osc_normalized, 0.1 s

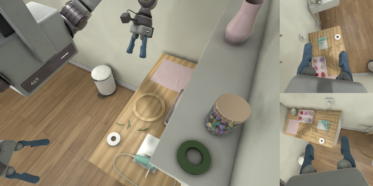R 354 -268 1376, 48 38 -79, 45 -88 -15, 72. L 387 168 1398, 7 -66 -75, -87 33 -37, 72. Base. Camera 639 -200 1787, -32 46 -83, 87 50 -6

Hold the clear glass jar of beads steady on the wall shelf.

[0.096, 0.095, 0.038, 0.012, -0.081, -0.013, -1.00, 0.061, -0.013, 0.061, -0.041, 0.021, 0.090, -1.00, 0.000, 0.000, 0.000]
